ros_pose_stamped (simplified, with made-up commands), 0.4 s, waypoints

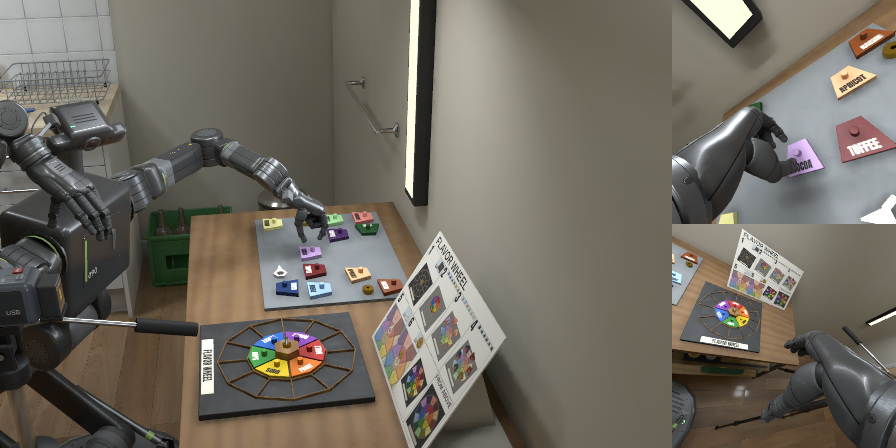R 265 -273 394, -1 1 -100, 100 0 -1, 96, tips 15 -12 123, 21 106 124, 4 106 125, -13 107 122, -28 104 102. L 487 422 66, 0 0 -100, -83 -56 0, 17, tips 15 -25 124, 15 -69 125, 6 -44 74, -10 -40 66, -22 -39 59. Base. Camera 1083 -1360 997, -26 87 -43, 96 28 -1
right_pose: {position: {x: 0.2655, y: -0.2733, z: 0.3942}, orientation: {x: -0.707, y: -0.708, z: 0.000, w: 0.004}}
right_gripper: {position: 0.0960}
right_thumb: {thumb_x: 0.0150, thumb_y: -0.0120, thumb_z: 0.1231}
right_index: {index_x: 0.0211, index_y: 0.1057, index_z: 0.1242}
right_middle: {middle_x: 0.0040, middle_y: 0.1063, middle_z: 0.1253}
right_ring: {ring_x: -0.0125, ring_y: 0.1067, ring_z: 0.1216}
right_little: {little_x: -0.0282, little_y: 0.1044, little_z: 0.1022}
left_pose: {position: {x: 0.4866, y: 0.4223, z: 0.0662}, orientation: {x: -0.884, y: 0.468, z: 0.001, w: 0.000}}
left_gripper: {position: 0.0165}
left_thumb: {thumb_x: 0.0152, thumb_y: -0.0247, thumb_z: 0.1242}
left_index: {index_x: 0.0154, index_y: -0.0688, index_z: 0.1250}
left_middle: {middle_x: 0.0065, middle_y: -0.0437, middle_z: 0.0741}
left_ring: {ring_x: -0.0099, ring_y: -0.0402, ring_z: 0.0660}
left_little: {little_x: -0.0217, little_y: -0.0390, little_z: 0.0593}
base: {forward: 0.0000, left: 0.0000, turn_left: 0.000}

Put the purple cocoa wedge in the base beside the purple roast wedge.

right_pose: {position: {x: 0.2654, y: -0.2732, z: 0.3942}, orientation: {x: -0.707, y: -0.708, z: 0.000, w: 0.005}}
right_thumb: {thumb_x: 0.0149, thumb_y: -0.0120, thumb_z: 0.1231}
left_pose: {position: {x: 0.4868, y: 0.4209, z: 0.0561}, orientation: {x: -0.886, y: 0.464, z: 0.000, w: -0.001}}
left_gripper: {position: 0.0079}
left_thumb: {thumb_x: 0.0153, thumb_y: -0.0321, thumb_z: 0.1232}
left_index: {index_x: 0.0154, index_y: -0.0626, index_z: 0.1240}
left_middle: {middle_x: 0.0065, middle_y: -0.0437, middle_z: 0.0711}
left_ring: {ring_x: -0.0099, ring_y: -0.0402, ring_z: 0.0640}
left_little: {little_x: -0.0207, little_y: -0.0390, little_z: 0.0573}
base: {forward: -0.0001, left: 0.0000, turn_left: 0.000}
